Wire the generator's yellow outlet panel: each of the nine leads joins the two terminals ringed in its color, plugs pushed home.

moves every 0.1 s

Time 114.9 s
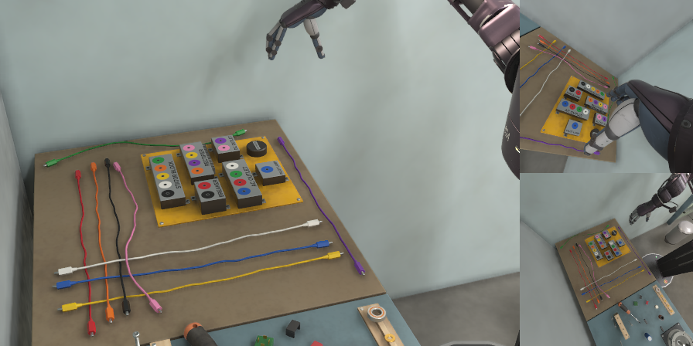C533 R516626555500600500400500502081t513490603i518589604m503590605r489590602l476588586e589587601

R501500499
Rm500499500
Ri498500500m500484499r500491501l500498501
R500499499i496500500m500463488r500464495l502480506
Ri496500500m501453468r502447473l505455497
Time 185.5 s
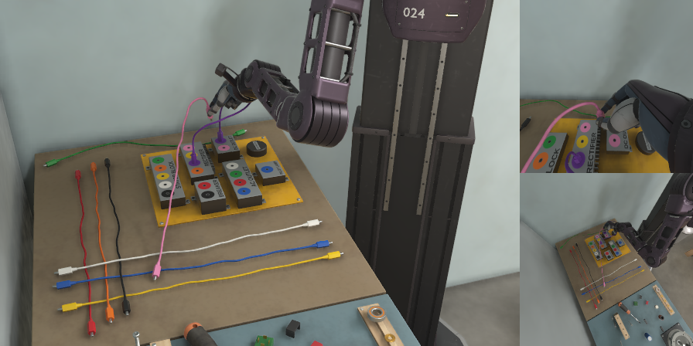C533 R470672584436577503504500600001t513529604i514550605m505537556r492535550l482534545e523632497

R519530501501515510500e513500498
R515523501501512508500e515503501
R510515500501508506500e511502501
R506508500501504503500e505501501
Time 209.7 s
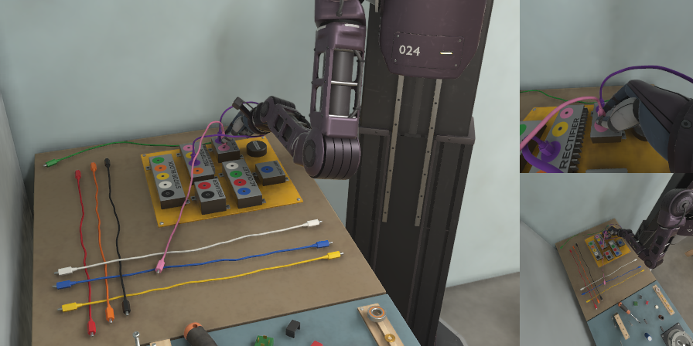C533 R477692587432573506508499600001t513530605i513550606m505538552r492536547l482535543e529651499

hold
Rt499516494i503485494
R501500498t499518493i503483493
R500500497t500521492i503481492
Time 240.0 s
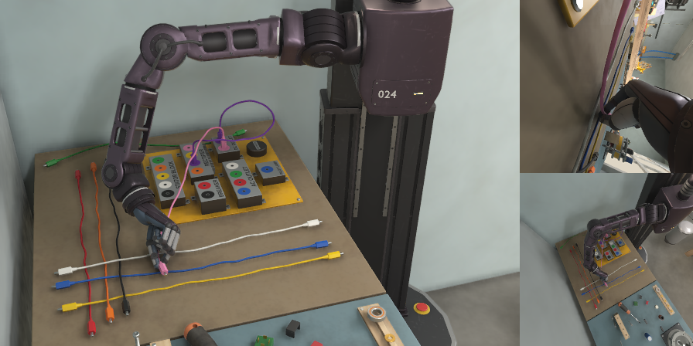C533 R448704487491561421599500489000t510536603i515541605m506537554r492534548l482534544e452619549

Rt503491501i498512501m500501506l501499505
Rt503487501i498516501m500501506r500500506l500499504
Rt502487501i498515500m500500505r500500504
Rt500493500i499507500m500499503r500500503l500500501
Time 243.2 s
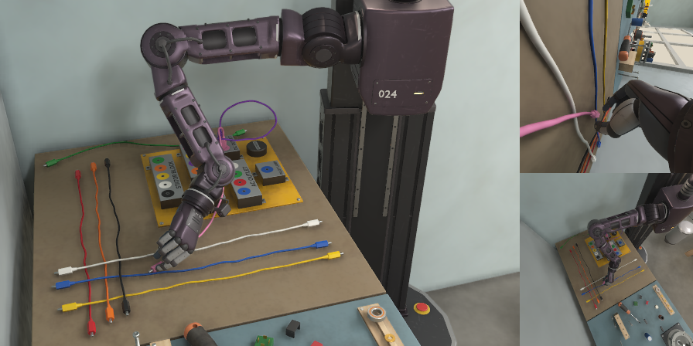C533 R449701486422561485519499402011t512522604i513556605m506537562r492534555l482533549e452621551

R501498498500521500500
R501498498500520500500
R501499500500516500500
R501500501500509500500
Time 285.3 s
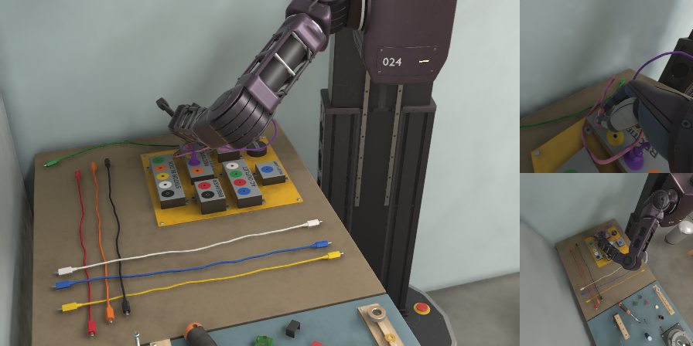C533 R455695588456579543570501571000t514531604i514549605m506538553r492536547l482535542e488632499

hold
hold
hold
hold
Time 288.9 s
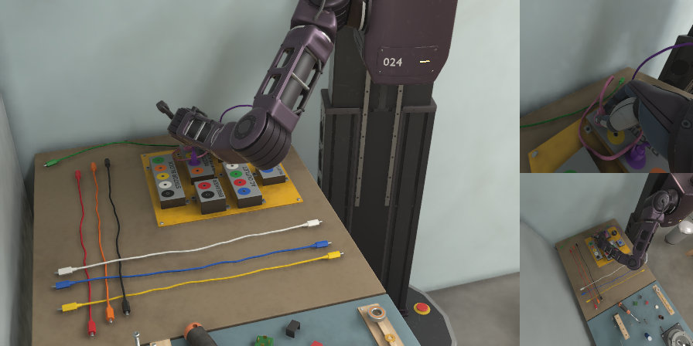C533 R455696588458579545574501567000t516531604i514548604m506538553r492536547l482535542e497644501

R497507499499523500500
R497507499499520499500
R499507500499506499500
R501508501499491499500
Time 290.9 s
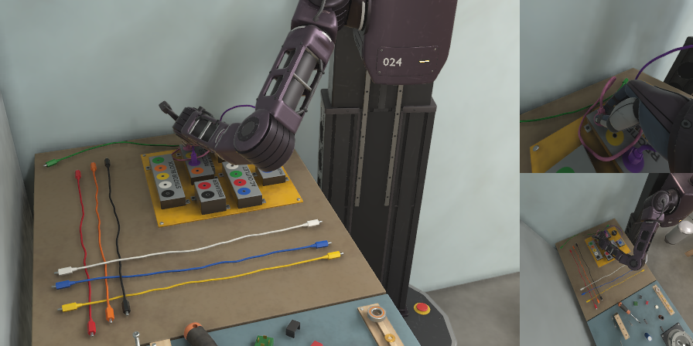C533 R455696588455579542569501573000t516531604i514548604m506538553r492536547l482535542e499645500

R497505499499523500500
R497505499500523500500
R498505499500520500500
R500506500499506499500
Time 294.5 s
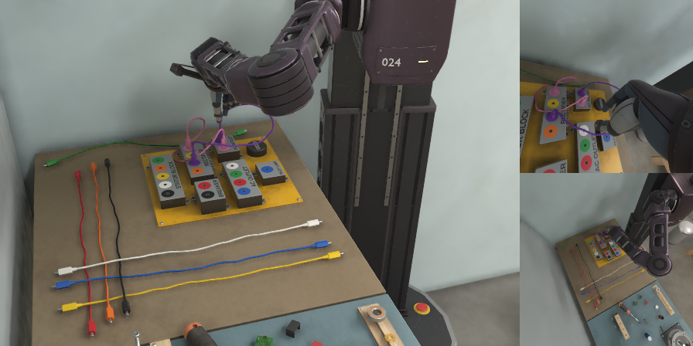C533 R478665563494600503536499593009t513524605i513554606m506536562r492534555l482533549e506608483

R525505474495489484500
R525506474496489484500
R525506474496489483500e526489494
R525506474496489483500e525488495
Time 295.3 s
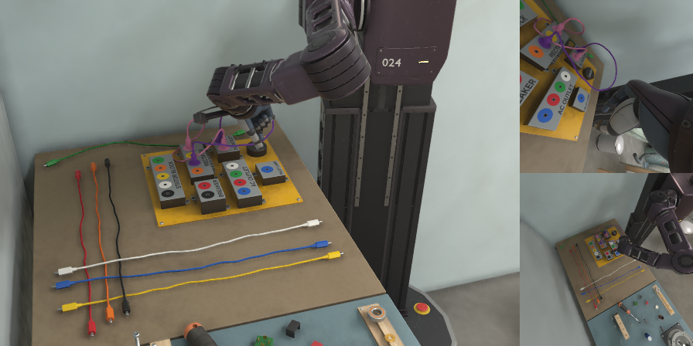C533 R497669544535594499508498600009t513524605i513554606m506536562r492534555l482533549e526599480

R525506473499489484500e507471502
R524506473500489484500e503475503
R525507473501489483500e499479503
R525511473502489483500e496487502
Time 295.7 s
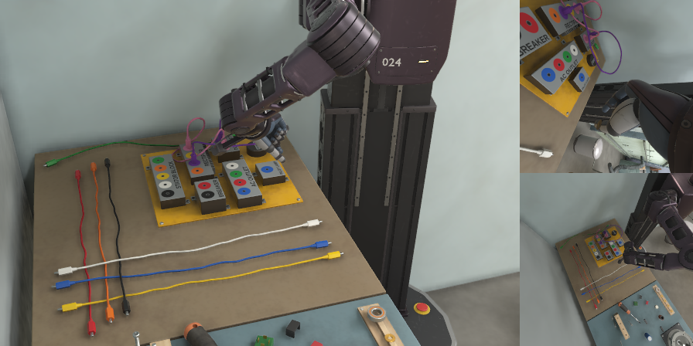C533 R508672532557582508491497600009t513524605i513554606m506536562r492534555l482533549e529589481

R525517473502490484500e495497500
R523527474502491485500e496516498
R522536476502491487500e509535496
R520542478502492488500e516548496
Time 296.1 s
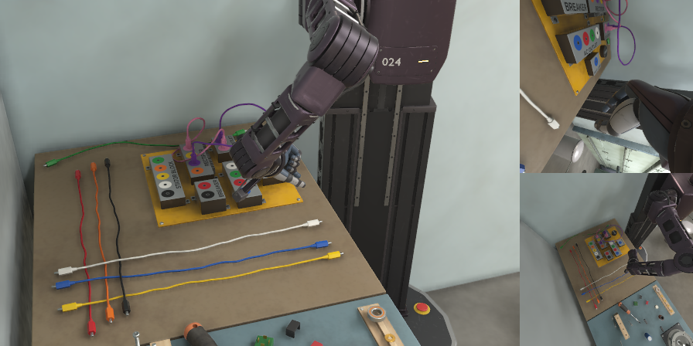C533 R516680524569571517479497598009t513524605i513554606m506536562r492534555l482533549e529594480

R518540482502493490500
R514531488502496492500e513539502
R508518493501498495500
R504509498500499498500
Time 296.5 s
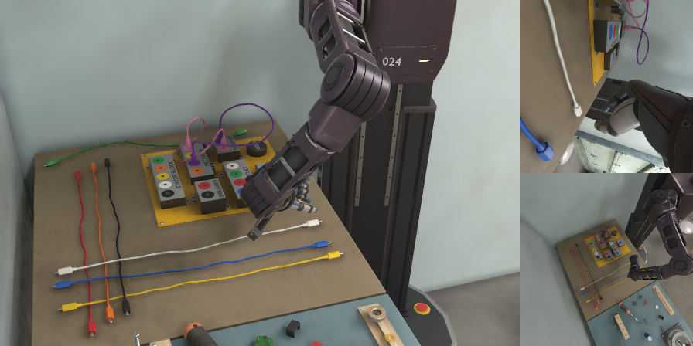C533 R522693518575561525471496596009t513524605i513554606m506536562r492534555l482533549e535609480

R502503500
hold
hold
hold
R500505501
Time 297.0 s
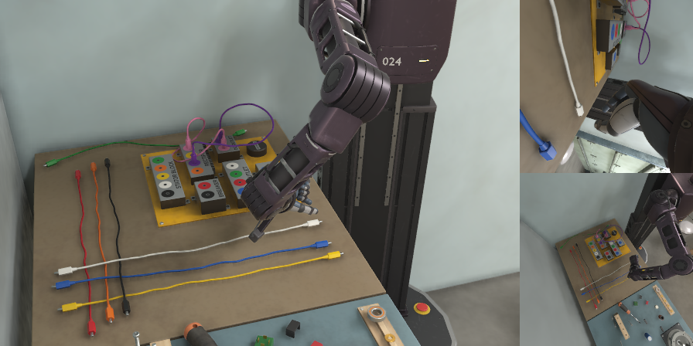C533 R522693518575561525471497596009t513524605i513554606m506536562r492534555l482533549e535610480

R500511501
R501519501499500500500
R501524501
R501522501
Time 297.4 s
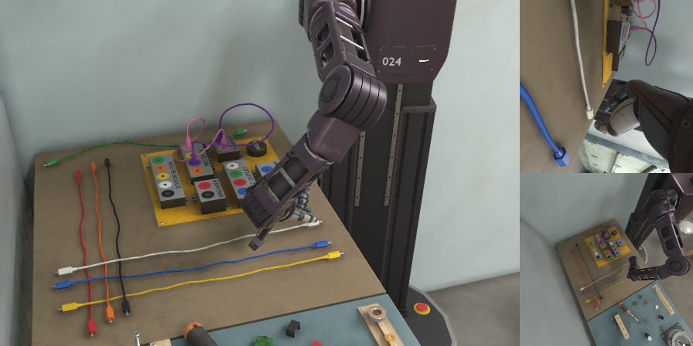C533 R522700518575561524471497596009t513524605i513554606m506536562r492534555l482533549e534615481

R501517501
R501510501e501510502
R501506501e503509502
Re502504501
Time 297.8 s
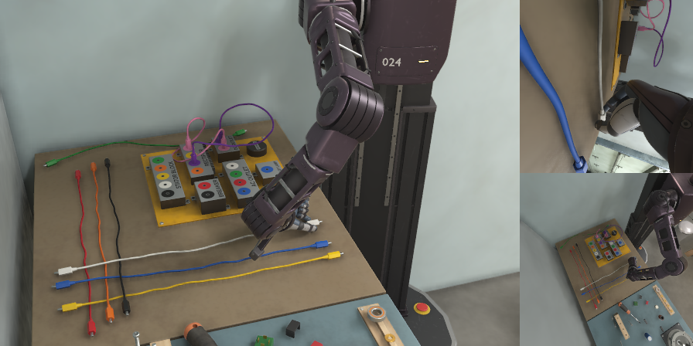C533 R522704518575561524471497596009t511524605i513554606m506536562r492534555l482533549e534620482

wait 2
Rt502501500
hold
Rt502506500i501494500l501499501
R501501500
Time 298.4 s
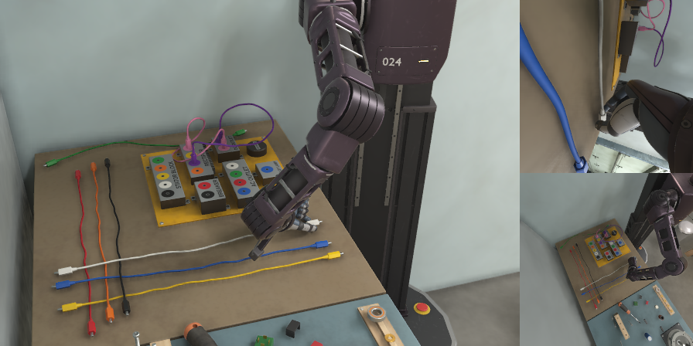C533 R522704518575562524471498596008t511524605i513554606m506536562r492534555l482533549e534620482

Ri501493500
R502502500t501506500i501491499
Rt501506500i501490499
R502502500t502506498i502489497
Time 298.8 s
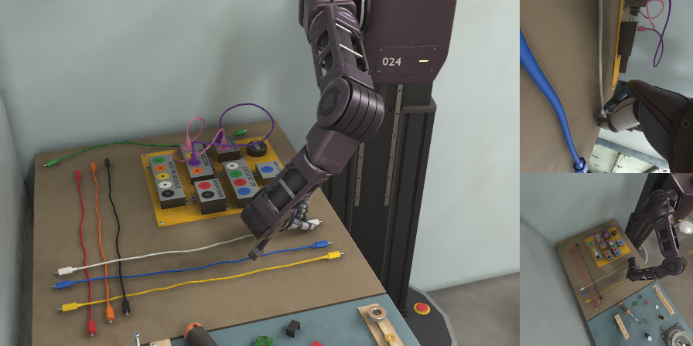C533 R522704518575561525471497596002t511529605i513552607m506536562r492534555l482533550e534621482

Rt503517493i504479491m500500498r500500498l500500498
Rt504527487i506469484m500500497
Rt504528486i507467482r500500497l501500498
Ri507467482m500500497l501500498
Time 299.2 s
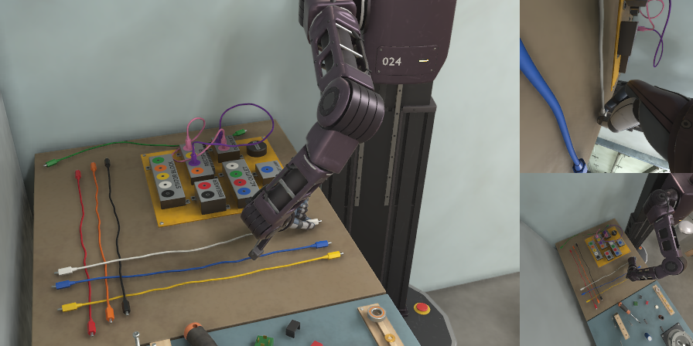C533 R522704518575561525471497596000t512532604i513550607m506536560r492534553l482533548e534621482

Rm500500497r500500498
Rr500500498l500500498
Rm500500497r500500498l500500498
hold
Rm500500497r500500498l500500498
hold
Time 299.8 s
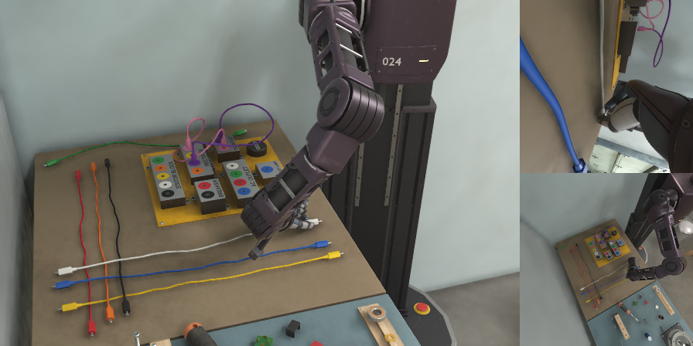C533 R522704518575561525471497596000t512532604i513551607m506536555r492534550l483533545e534621482

hold
R502499499t504525488i507468483m500501499r500501499l500501499
R501495499t503524489
R499485500499500502500i506469484e501483496
R496474503498501505500t501517493i504477490m500501499r499501499l500501499e500471494
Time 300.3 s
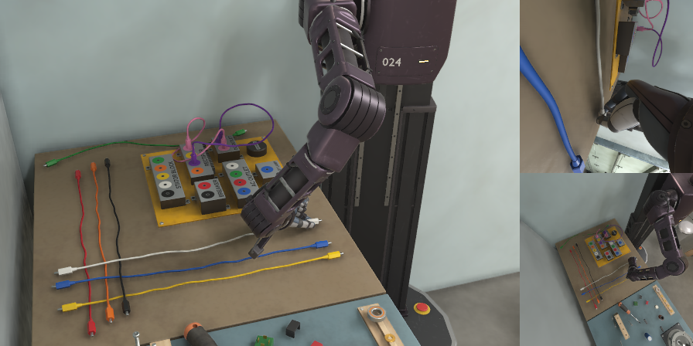C533 R522702518574562524471497596000t513531604i513549606m506537553r492534548l482534543e534618482

R490465506497502510500t501511496i503484494e498457493
R485459508496502513500e497450495
R481456510495502517500t501513495r500501499l500501500
R480455511495503518500t501517494i502482493e493439502
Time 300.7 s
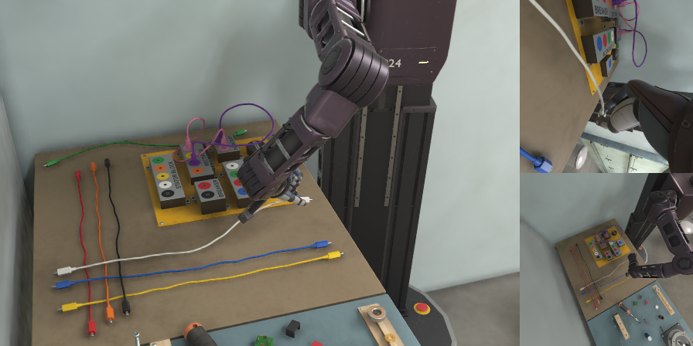C533 R516688520564575518474498597002t513529605i514549606m506538552r491535547l482535543e534600480

R479458512495503519500t502519492i503479491e487439506
R477462512495503519500t502522491i504477490e484443510
R473470513496503520500t502524489i505475488e489457511
R471477514496503520500t502526488i505473486e492470509
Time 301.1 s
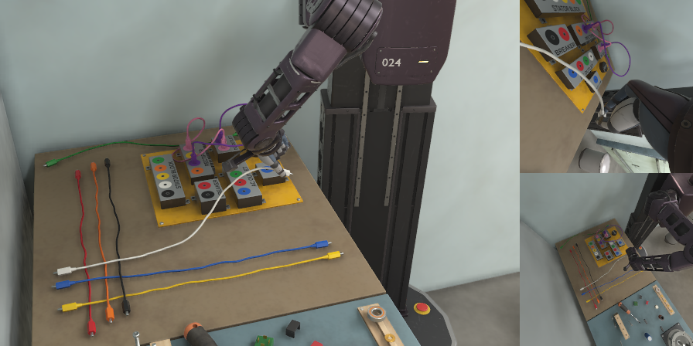C533 R506674525543590510479499598001t513530604i513548606m506538552r492536547l482535543e529579483

R470485514496503520500e493484506
R468490515496503520500e494493503
R466492515496503520500
R466493516497503520500
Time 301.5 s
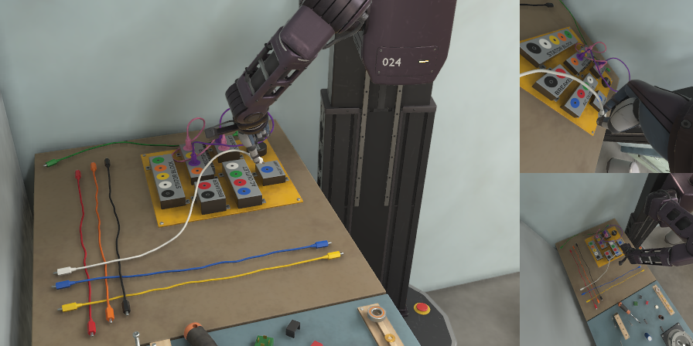C533 R492669530519598504483500599001t512530604i514548606m506538552r492536547l482535543e526574485

R466493515497504520500
R467493515497504520500
R467493515497503521500t505526488
R467493516497503521500
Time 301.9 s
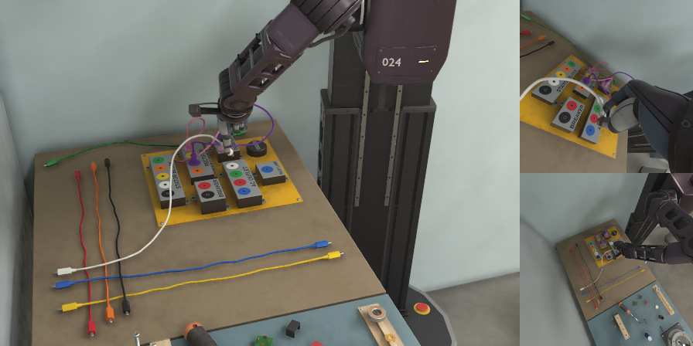C533 R480667535496600500488500599001t511530604i514548606m506538552r492536547l482535543e522574485

R467494515498503520500
R467494515498504520500
R467497514498504520500
R468500514498503520500
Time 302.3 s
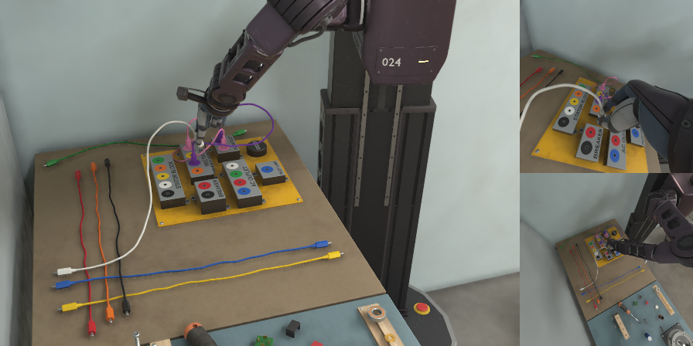C533 R466665540470595497492500600001t512530604i514548606m506538552r492536547l482535543e513575486

R471509513499503518500e466515505
R475519512499503515500e470528501
R478529510500502514500t504523490i503477489e472538499
R481535508500502512500t505525489i504475488e475543500
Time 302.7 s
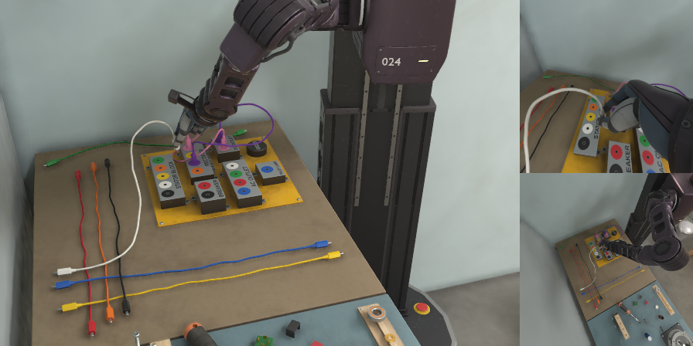C533 R452671546447585498496500600001t512530604i514548606m506538552r492536547l482535543e500584487

R483535507500502511500t505526488i504474487e481545501
R485531507499502509500e489542500
R490522505499501507500e493531501
R494514503
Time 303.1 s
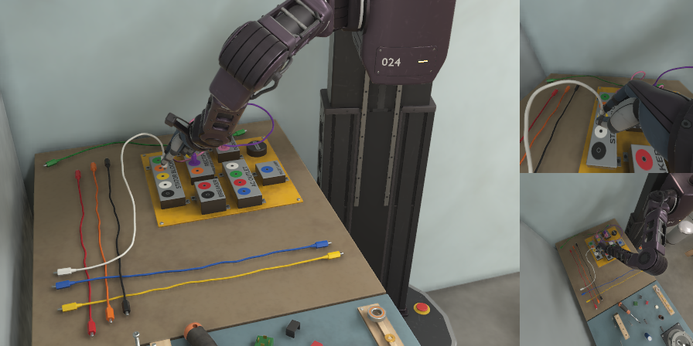C533 R446682548438578499499500600001t513530604i514548606m506538552r492536547l482535543e495599487

R498506502500500502500t503523490i504477489
Rt502516494i503484494
Rt501513496i502487496
R501500500i501487495
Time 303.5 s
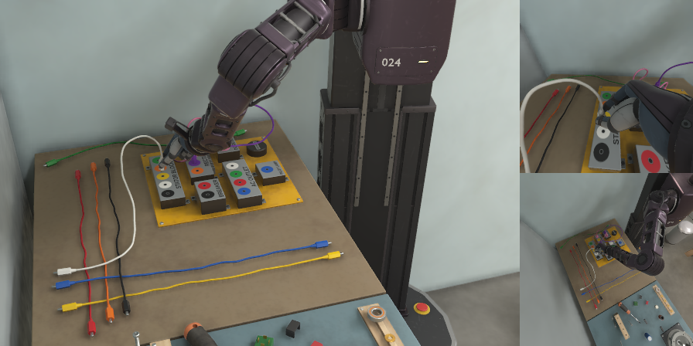C533 R445685549436576499499500600001t514530605i515549607m506538552r492536547l482535543e495602488

Ri500486495
hold
hold
hold
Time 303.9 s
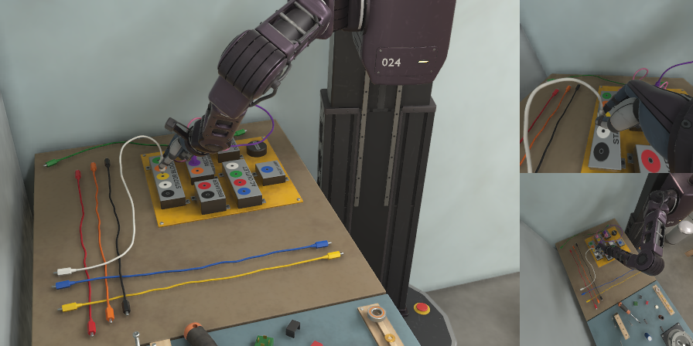C533 R445685548436577499499500600002t514529605i513549606m506538552r492536547l482535543e495602488

hold
R501503500500500499500
R502509500
R502514500501500498500
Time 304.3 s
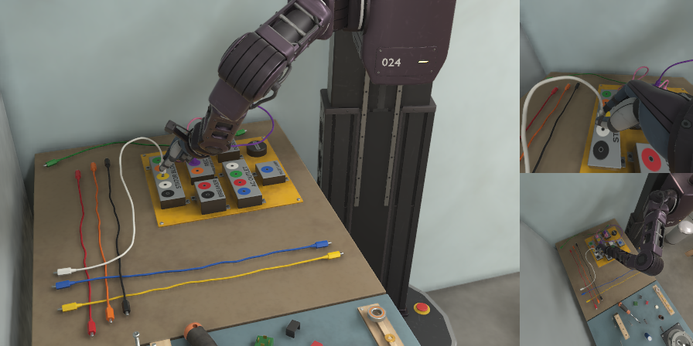C533 R445687548436577499499500600002t514529605i513549606m506538552r492536547l482535543e495603488

R502516500e509521497
R502514500501500498500e511521497
R502511500t500514495e509517498
R502508500e506512499
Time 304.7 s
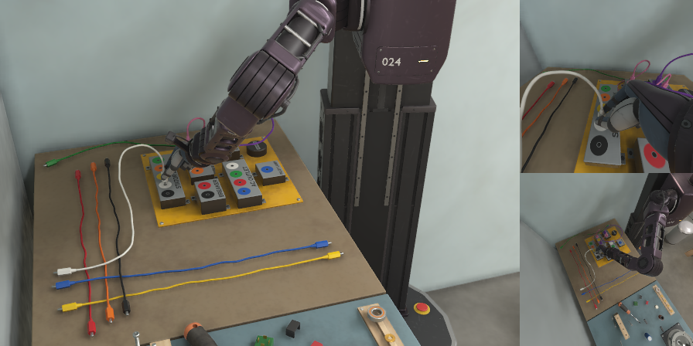C533 R446692548438578500499499600002t514529605i513549606m506538552r492536547l482535543e498610487

R501506500e504510500
R501505500e504509500
R500505500t499515494i503483493
Rt499518493i504481492
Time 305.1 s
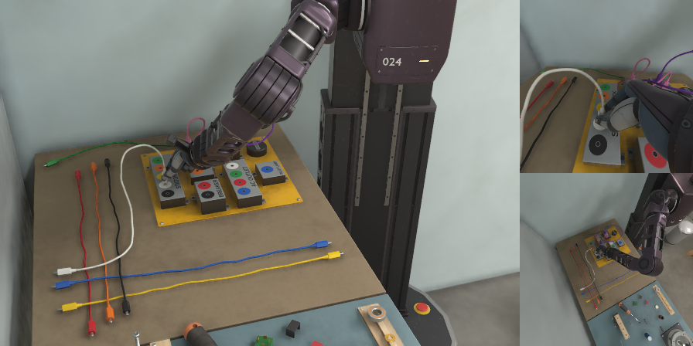C533 R446693549438578500499499600000t515531604i513549606m506538552r492536547l482535543e500613486

Rt498519492i504478490
Rt498521491i505475488
Rt498523490i505473487
Rt498524489i505472486
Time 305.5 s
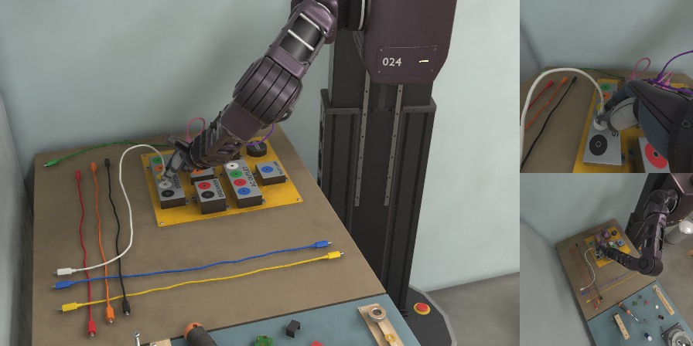C533 R446693549438578500499499600000t515531604i513549606m506538552r492536547l482535543e500613486

hold
hold
R501501498
R501500497
R500499496
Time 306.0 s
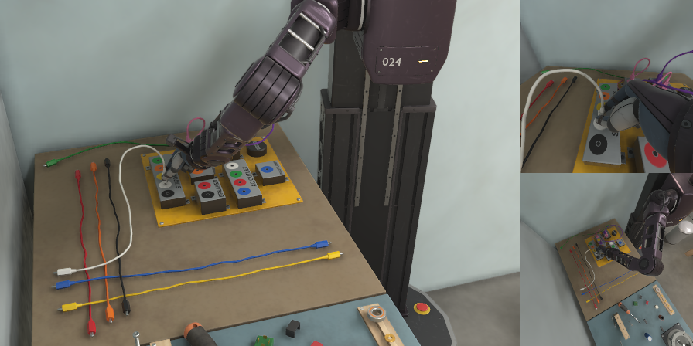C533 R446693548438578500499499600000t514531604i514549606m506538552r492536547l482535543e500613486

R500498496
hold
hold
hold
